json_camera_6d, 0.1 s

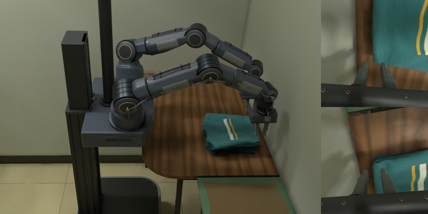R 451 116 1677, 3 80 60, -100 3 2, 26. L 444 12 1829, 3 84 54, -100 2 2, 26. Base. Camera 1163, 3 -82 -57
{"right": {"position": [0.451, 0.116, 1.677], "rotation": [-0.001, 0.600, -0.800, -0.999, 0.027, 0.022], "gripper": 0.026}, "left": {"position": [0.444, 0.012, 1.829], "rotation": [-0.005, 0.539, -0.842, -1.000, 0.023, 0.020], "gripper": 0.026}, "base": [0.000, 0.000, 0.000]}

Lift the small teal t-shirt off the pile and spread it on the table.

{"right": {"position": [0.449, 0.106, 1.667], "rotation": [-0.083, 0.606, -0.791, -0.996, -0.022, 0.088], "gripper": 0.060}, "left": {"position": [0.441, -0.001, 1.823], "rotation": [-0.088, 0.528, -0.845, -0.995, -0.011, 0.097], "gripper": 0.060}, "base": [0.000, 0.000, 0.000]}
